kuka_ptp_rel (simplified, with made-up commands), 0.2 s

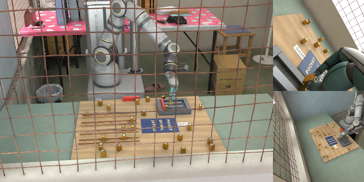R joints -65 15 -11 114 -61 47 94, 407 277 78, 17 -18 -97, 98 -1 17, 4, tips 13 27 104, 13 50 105, 6 37 54. Torso joints 485. Base. Camera 1625 36 743, -89 7 -45, 8 100 -1

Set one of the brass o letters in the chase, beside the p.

PTP_REL {A1 0.07, A2 0.38, A3 -0.10, A4 0.13, A5 -0.34, A6 -0.40, A7 0.48}
GRIP(0.0)
